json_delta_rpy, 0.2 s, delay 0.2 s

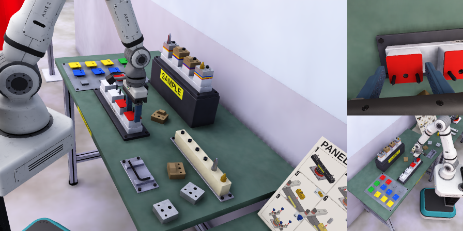R 354 -198 72, 0 0 -100, 54 84 0, 65. Base. Camera -458 -724 691, 77 35 -53, 48 -87 13

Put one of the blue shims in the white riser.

{"arm": {"position": {"x": 0.4, "y": -0.2, "z": 8.6}, "grip": 0.56}}
